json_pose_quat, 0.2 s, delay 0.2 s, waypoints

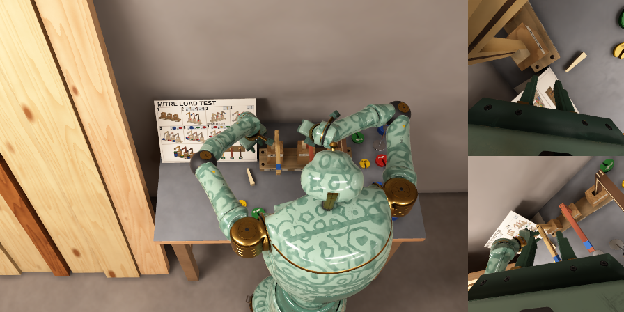R 407 -77 399, 59 6 -80, -52 -73 -44, 40. L 536 76 155, 6 -16 -99, -46 87 -17, 33. Base. Camera -473 352 1961, 48 -9 -87, -26 -97 -5
{"right": {"position": [0.407, -0.077, 0.399], "rotation": [0.140, -0.888, 0.337, -0.281], "gripper": 0.040}, "left": {"position": [0.536, 0.076, 0.155], "rotation": [0.011, -0.241, 0.967, -0.083], "gripper": 0.033}, "base": [0.000, 0.000, 0.000]}

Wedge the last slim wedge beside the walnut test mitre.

{"right": {"rotation": [0.140, -0.888, 0.336, -0.281]}, "left": {"position": [0.494, 0.118, 0.076], "rotation": [-0.001, -0.031, 0.999, -0.009]}}
